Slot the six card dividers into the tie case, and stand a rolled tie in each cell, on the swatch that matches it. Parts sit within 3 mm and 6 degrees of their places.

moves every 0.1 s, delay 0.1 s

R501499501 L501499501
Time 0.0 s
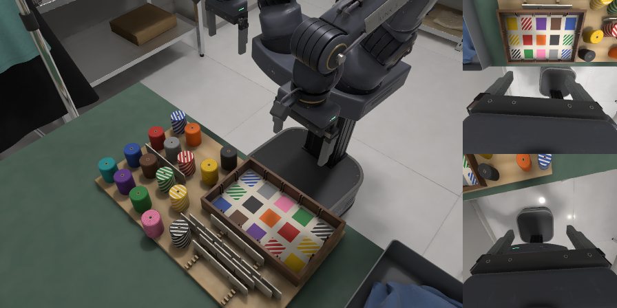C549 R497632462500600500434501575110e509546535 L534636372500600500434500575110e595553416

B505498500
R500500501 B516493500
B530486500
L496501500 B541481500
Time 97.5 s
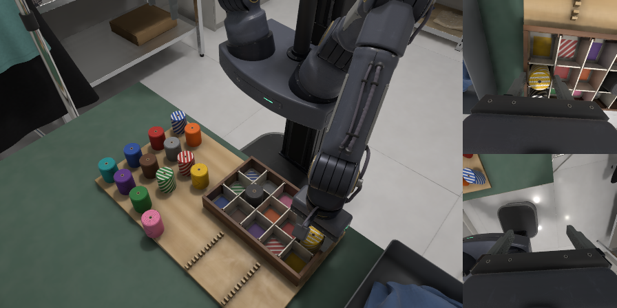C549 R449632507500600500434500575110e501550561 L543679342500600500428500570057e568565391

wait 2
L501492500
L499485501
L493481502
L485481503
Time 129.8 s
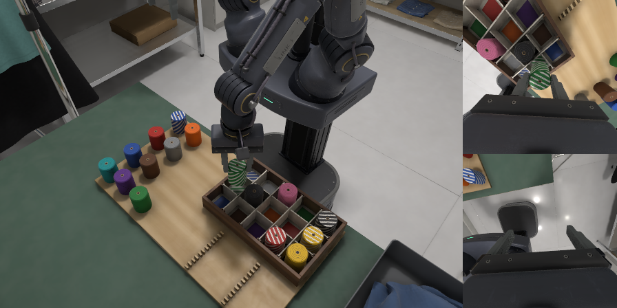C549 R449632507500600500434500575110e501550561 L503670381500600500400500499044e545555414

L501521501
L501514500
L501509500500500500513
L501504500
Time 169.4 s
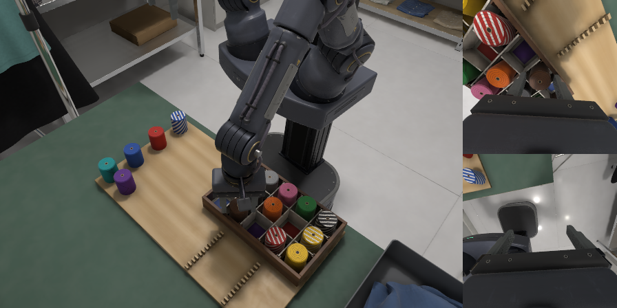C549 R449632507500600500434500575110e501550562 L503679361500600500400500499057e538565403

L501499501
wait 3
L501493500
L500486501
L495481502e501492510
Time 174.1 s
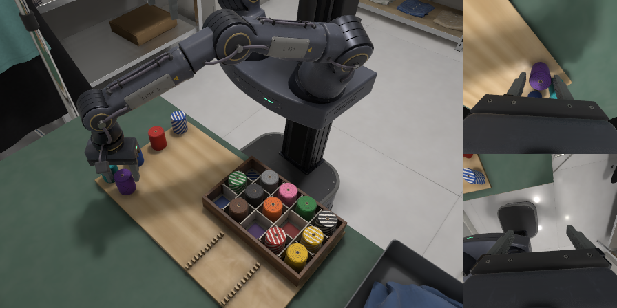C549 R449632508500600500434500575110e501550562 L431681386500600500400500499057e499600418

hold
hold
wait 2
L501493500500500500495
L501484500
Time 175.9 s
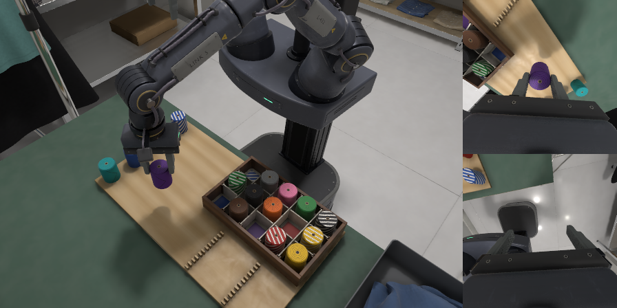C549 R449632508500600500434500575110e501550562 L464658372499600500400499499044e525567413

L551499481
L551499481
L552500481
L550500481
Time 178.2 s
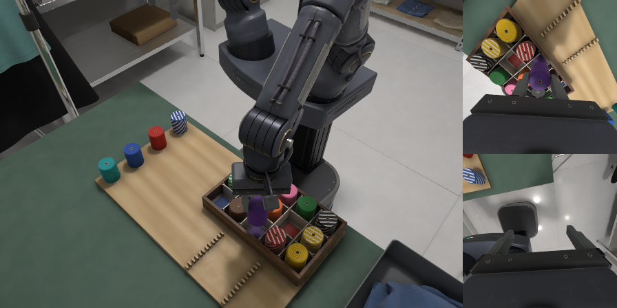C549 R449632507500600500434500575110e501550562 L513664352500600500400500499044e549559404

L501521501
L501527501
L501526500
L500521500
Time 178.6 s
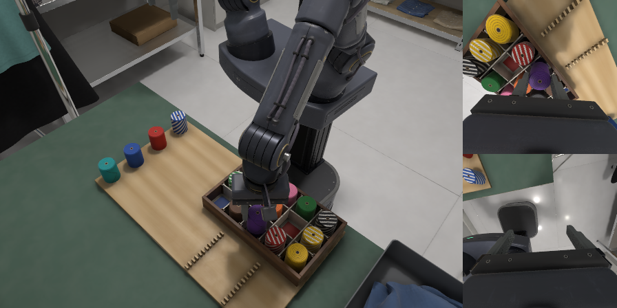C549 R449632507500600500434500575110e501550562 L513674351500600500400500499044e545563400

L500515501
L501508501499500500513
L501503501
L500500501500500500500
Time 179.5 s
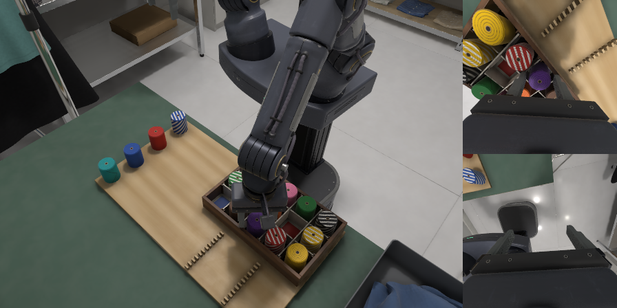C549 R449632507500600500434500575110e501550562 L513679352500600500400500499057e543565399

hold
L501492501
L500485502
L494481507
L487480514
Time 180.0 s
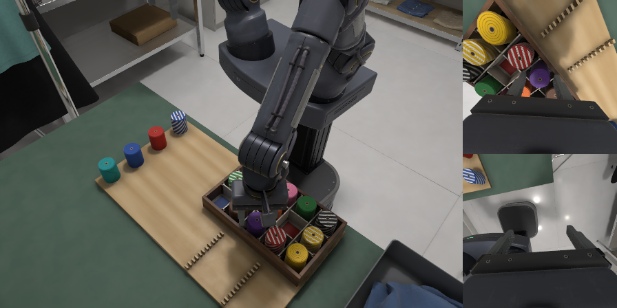C549 R449632507500600500434500575110e501550562 L513675352500600500400500499057e545563401

L476485526
L467492536e484493522
L462496541
L461498542
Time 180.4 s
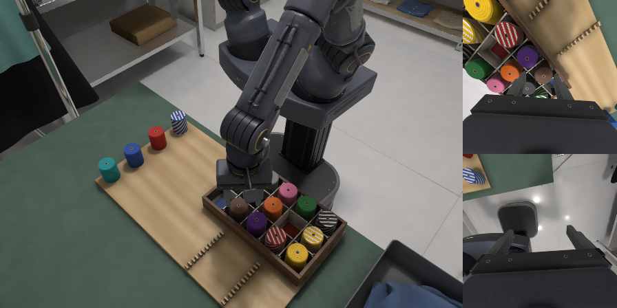C549 R449632507500600500434500575110e501550562 L501670364500600500400500499057e540560410

L461499541
L462500541
L461500542
L461499542
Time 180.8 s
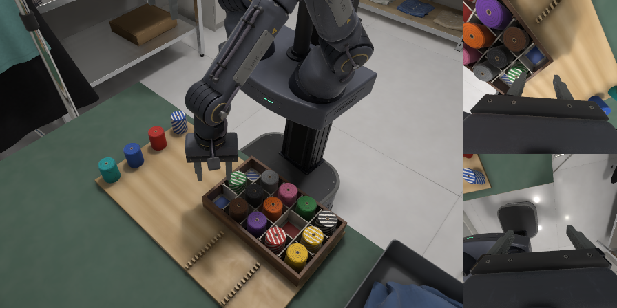C549 R449632507500600500434500575110e501550562 L485670383500600500400500499057e531560419

L462499540
L462499540
L461499542
L463500540
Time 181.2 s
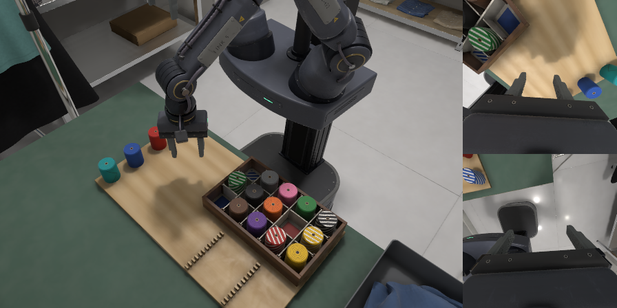C549 R449632508500600500434500575110e501550562 L468670401500600500400500499057e522563429

L463501540
L464502539
L469505533
L476509526
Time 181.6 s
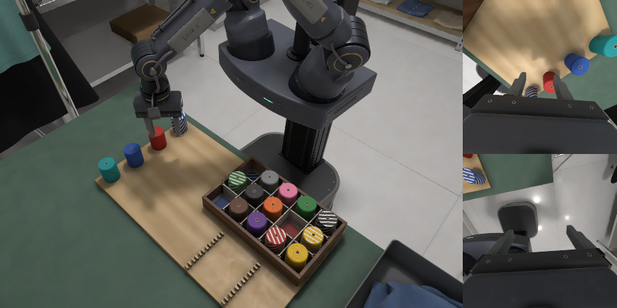C549 R449632508500600500434500575110e501550562 L452671418500600500400500499057e513568438

L486510516
L494509507
L499505502
L501502500
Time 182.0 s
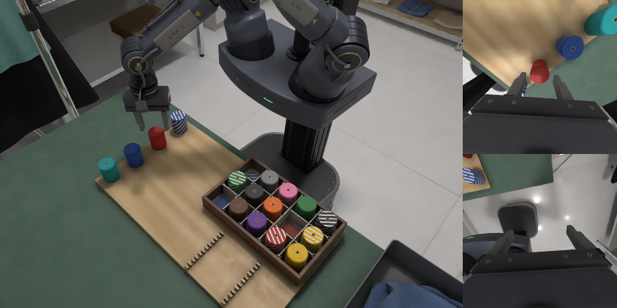C549 R449632508500600500434500575110e501550562 L446675424500600500400500499057e509572440

hold
hold
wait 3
L502499499
hold
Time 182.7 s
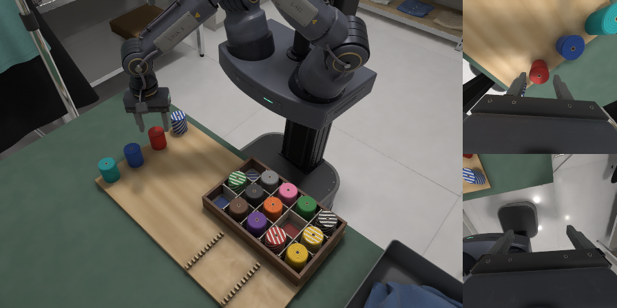C549 R449632508500600500434500575110e501550562 L446675424500600500400500499057e509572440

hold
hold
L502506500
L503512500
L502513500
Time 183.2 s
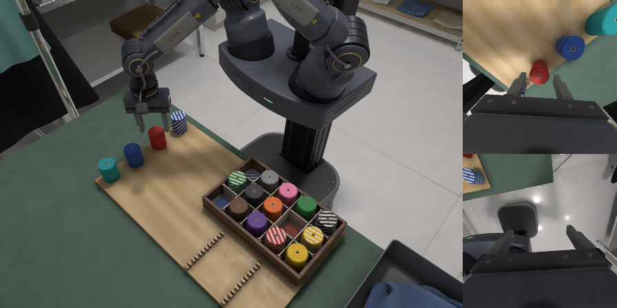C549 R449632508500600500434500575110e501550562 L446676424500600500400500499057e509572440

L501510500
L501506500
hold
hold
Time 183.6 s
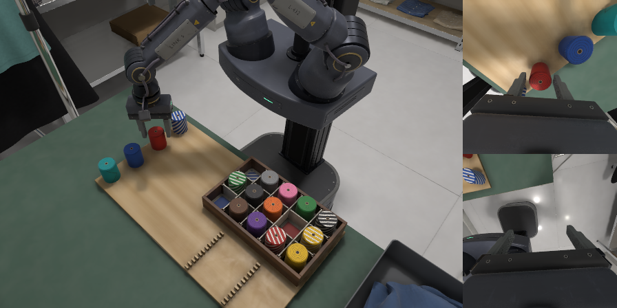C549 R449632508500600500434500575110e501550562 L447681424500600500400500499057e507575440

L501499500500500500483
hold
hold
hold
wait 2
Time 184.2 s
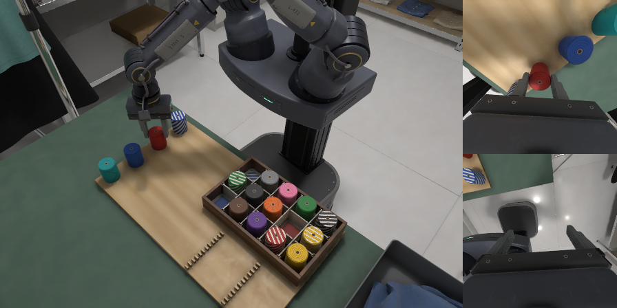C549 R449632508500600500434500575110e501550562 L447681424500600500400500499044e507575440

hold
L501499500500500500495
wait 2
L502492500
L502484500
L501471500
L502463499
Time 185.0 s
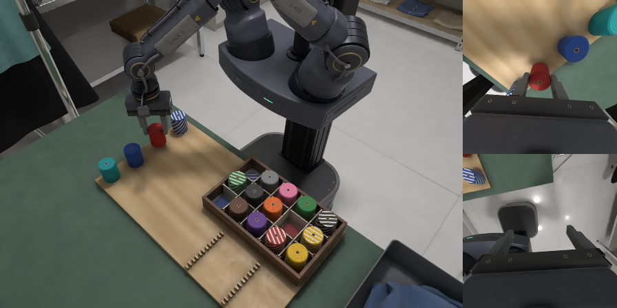C549 R449632508500600500434500575110e501550562 L447675424500600500400500499044e509572440

L504461497
L509467494
L520475485
L533484475
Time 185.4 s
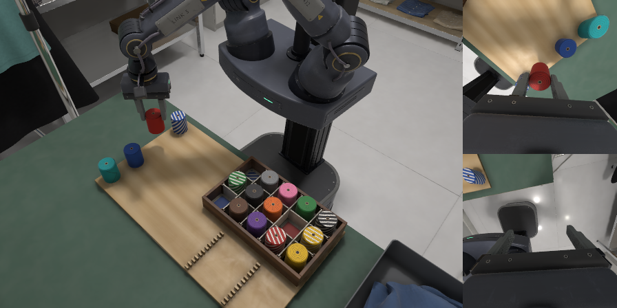C549 R449632508500600500434500575110e501550562 L451660421500600500400500499044e517564439

L540492469
L542497467
L544499466
L544499466
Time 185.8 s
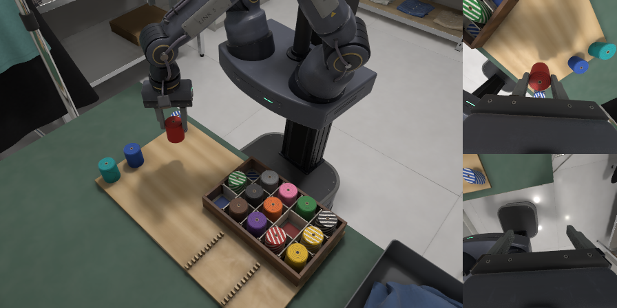C549 R449632508500600500434500575110e501550562 L468658406500600500400500499044e529557431

L543499467
L543499467
L543500467
L544500466
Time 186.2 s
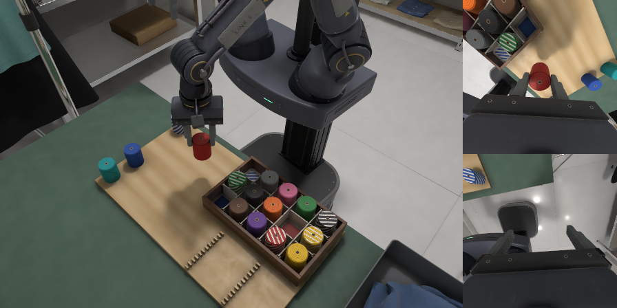C549 R449632508500600500434500575110e501550562 L486659391500600500400500499044e540553424

L543499466
L543499467
L542499467
L543499467
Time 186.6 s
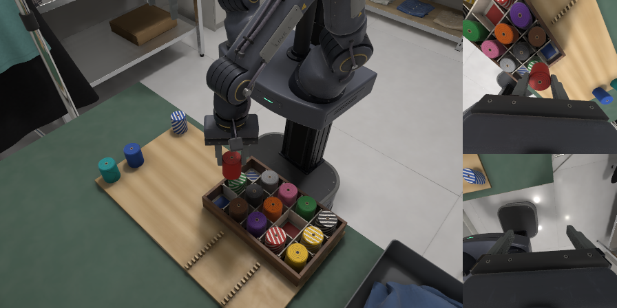C549 R449632507500600500434500575110e501550562 L504658376500600500400500499044e550551418

L543499467
L543500467
L542501467
L540502469
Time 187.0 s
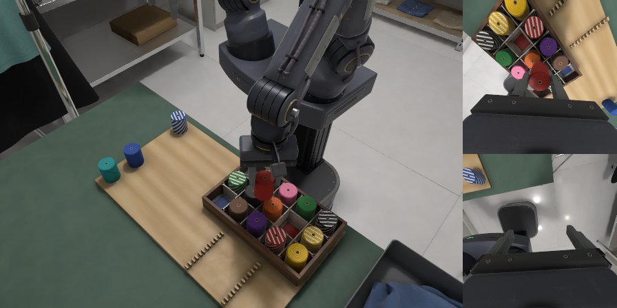C549 R449632507500600500434500575110e501550562 L522659361500600500400500499044e557552412

L533505475
L525508481
L516509488
L508508495
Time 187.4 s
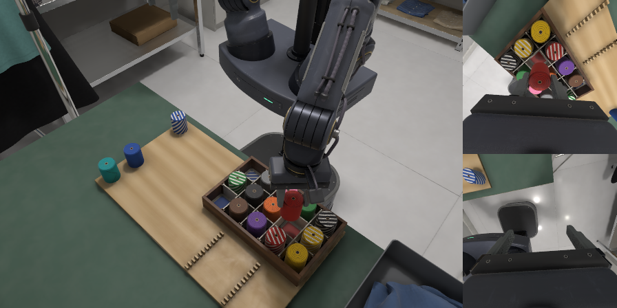C549 R449632507500600500434500575110e501550561 L533662352500600500400500499044e559554407

L503504499
L501501501
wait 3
L500499501
L499499502
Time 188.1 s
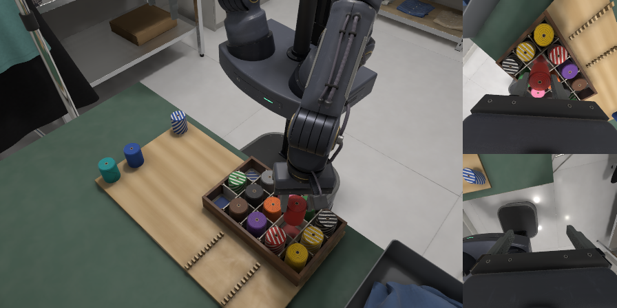C549 R449632507500600500434500575110e501550562 L534664352500600500400500499044e559555406

hold
hold
hold
L501505500
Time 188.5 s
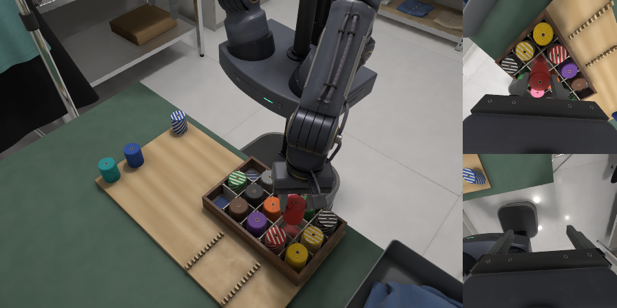C549 R449632507500600500434500575110e501550562 L533664352500600500400500499044e559555407

L501511499
L501521500
L501527500
L501526500
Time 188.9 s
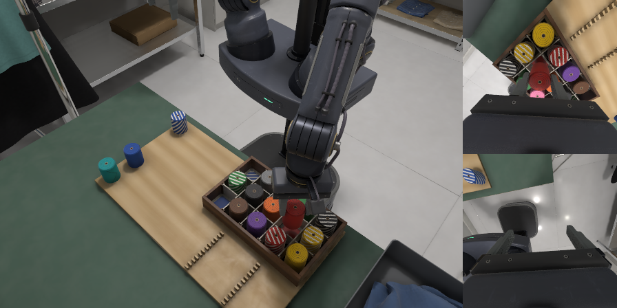C549 R449632507500600500434500575110e501550561 L533670352500600500400500499044e556558402

L501521500
L501514501
L500509501500500501513
hold
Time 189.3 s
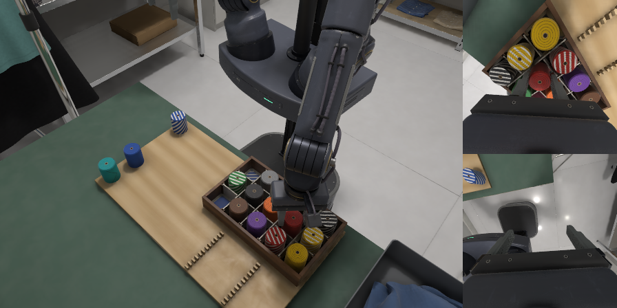C549 R449632507500600500434500575110e501550562 L533679352500600500400500499044e553561399

hold
hold
hold
hold
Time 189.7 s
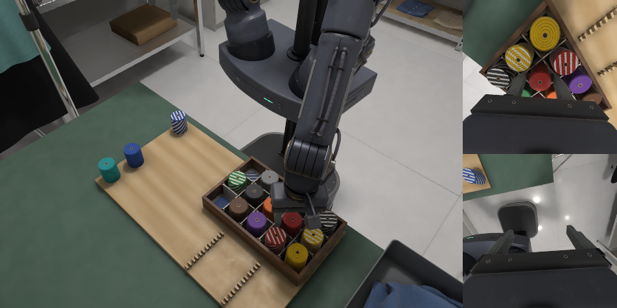C549 R449632507500600500434500575110e501550562 L533680352500600500400500499057e553562399

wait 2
L501493501
L500486501
L497481505
L491480512
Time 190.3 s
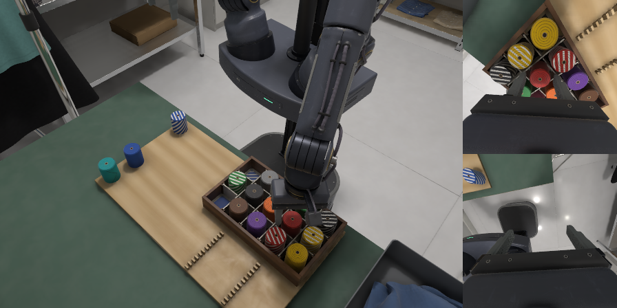C549 R449632507500600500434500575110e501550562 L533675352499600500400499499057e555559401

L481484524e495488520
L472490533
L467494539
L465498542
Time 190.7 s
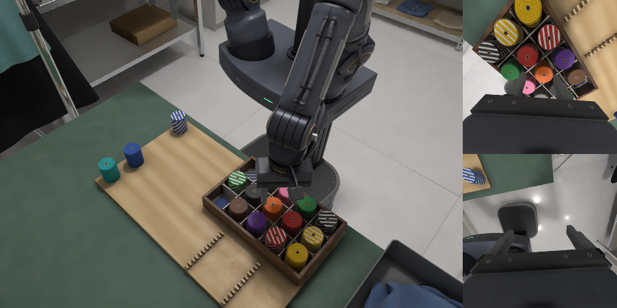C549 R449632507500600500434500575110e501550561 L522670365500600500400500499057e552554410

L466499542
L465499542500500500500
L465500541
L466500541
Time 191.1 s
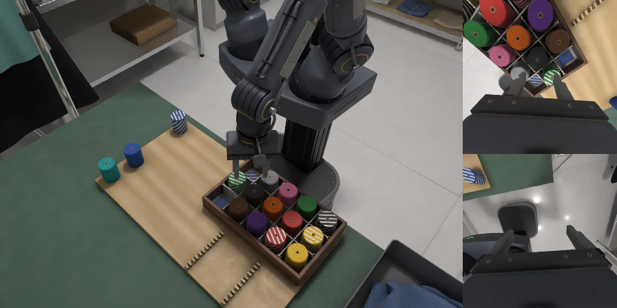C549 R449632507500600500434500575110e501550561 L507670384500600500400500499057e545553419

L467499540
L466499541
L465500542
L466500541
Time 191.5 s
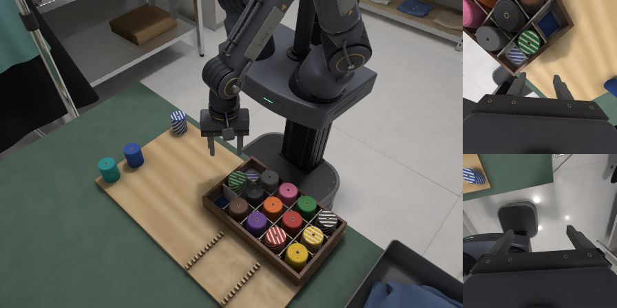C549 R449632508500600500434500575110e501550562 L492670402500600500400500499057e537553428

L466499540
L465499541
L466499541
L467500540
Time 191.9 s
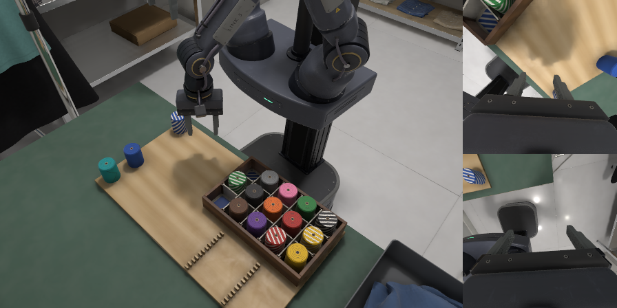C549 R449632508500600500434500575110e501550562 L477670420500600500400500498057e529555439

L467501540
L469502538
L473505533
L480509525
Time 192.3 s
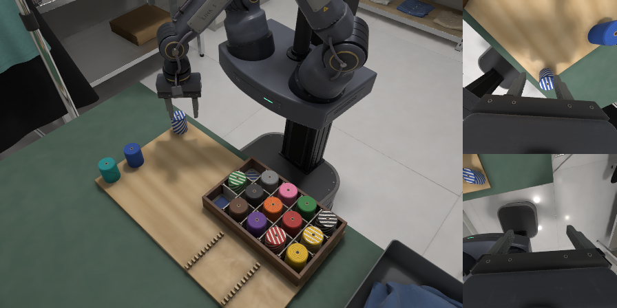C549 R449632508500600500434500575110e501550561 L464671436500600500400500499057e521560448

L488510514
L496508506
L500505502
hold
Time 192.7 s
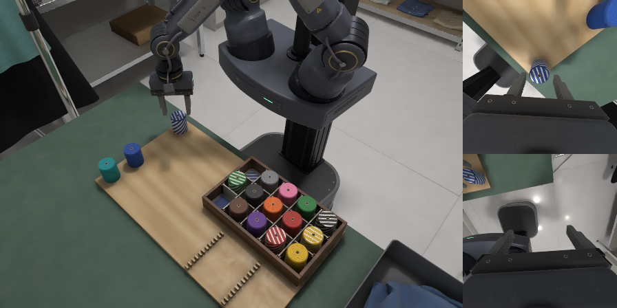C549 R449632508500600500434500575110e501550562 L460675440500600500400500499057e517563450

hold
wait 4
L502499499
hold
hold
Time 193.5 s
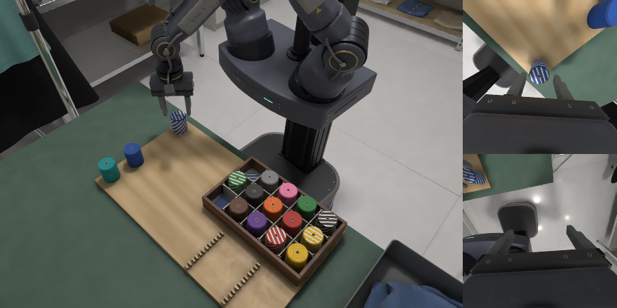C549 R449632508500600500434500575110e501550562 L460675440500600500400500499057e517563450

hold
L502506499
L502512499
L502513500
L502510500
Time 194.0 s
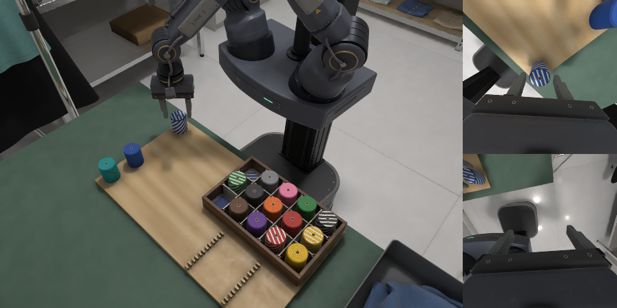C549 R449632508500600500434500575110e501550561 L460679440500600500400500499057e515565450

L502505500
hold
hold
L501499499500500500483
hold
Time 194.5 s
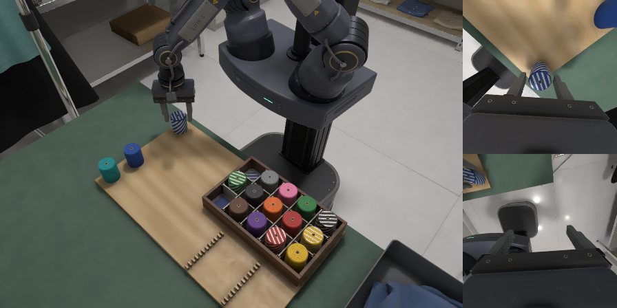C549 R449632508500600500434500575110e501550562 L461681440500600500400500499057e514566450

hold
hold
hold
hold
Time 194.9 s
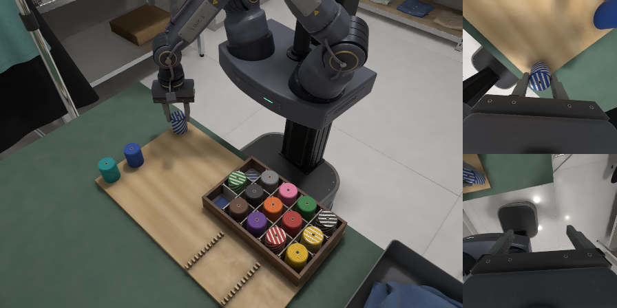C549 R449632508500600500434500575110e501550562 L461681440500600500400500499044e514566450

hold
L501500500500500500495
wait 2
L502493500
L502483500
L501470500
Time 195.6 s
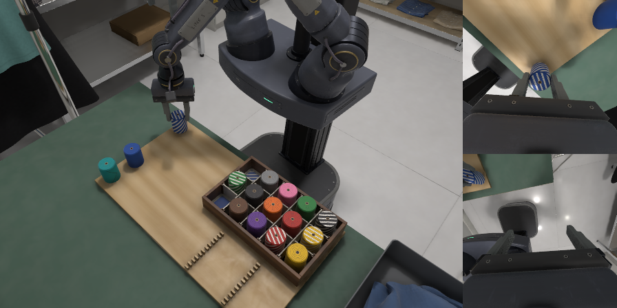C549 R449632508500600500434500575110e501550562 L461678440500600500400500499044e516564450

L502460500
L505460497
L510466492
L522477481
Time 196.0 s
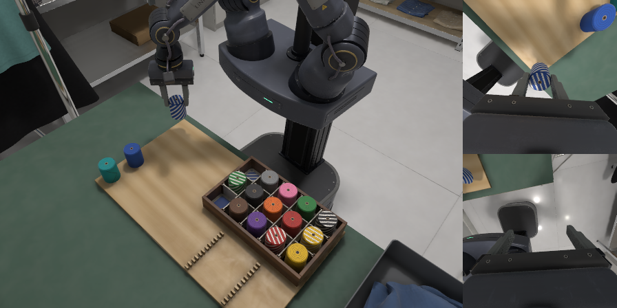C549 R449632508500600500434500575110e501550562 L463662438500600500400500499044e525557449

L535486471
L542493464
L543498463
L544500462
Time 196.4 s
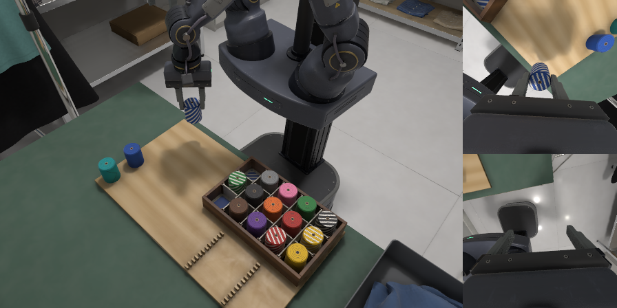C549 R449632508500600500434500575110e501550561 L478658423500600500400500499044e537550441

L543499463
L543499463
L543500463
L542500464
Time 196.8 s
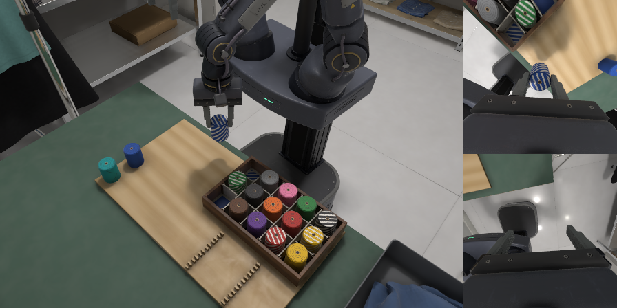C549 R449632508500600500434500575110e501550561 L494658409500600500400500499044e546548434

L539501465
L535505469
L527509477
L517509486
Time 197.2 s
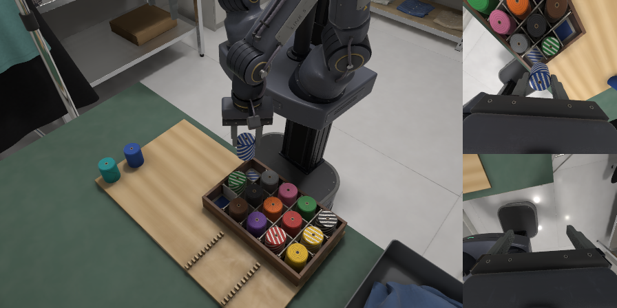C549 R449632507500600500434500575110e501550561 L511661393500600500400500499044e556547426

L509509493
hold
L501502500
hold
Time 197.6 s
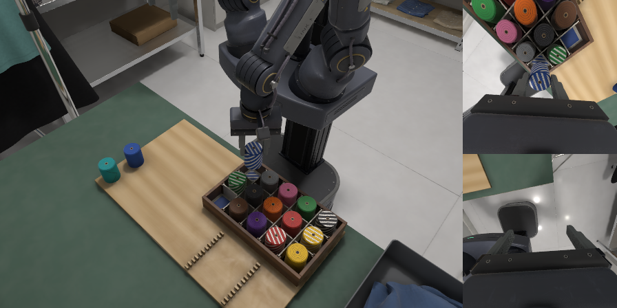C549 R449632507500600500434500575110e501550561 L513663391500600500400500499044e555548424

hold
L501499501
hold
L501499501
hold
L500499501
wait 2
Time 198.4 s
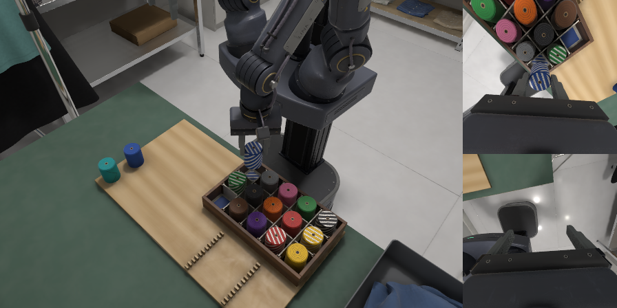C549 R449632507500600500434500575110e501550561 L513663392500600500400500499044e555548425

hold
L502505500
L502511499
L501520499
L500527500
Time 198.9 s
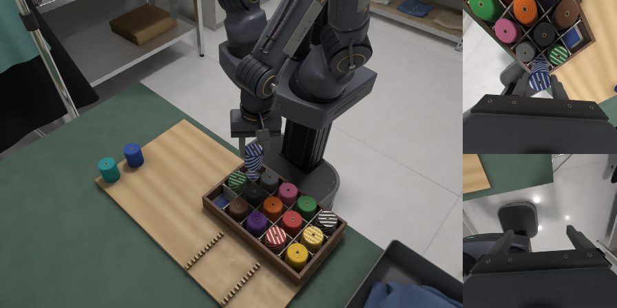C549 R449632507500600500434500575110e501550561 L513667391500600500400500499044e551549423

L501527500
L501522501
L501515501
L501509501500500501513
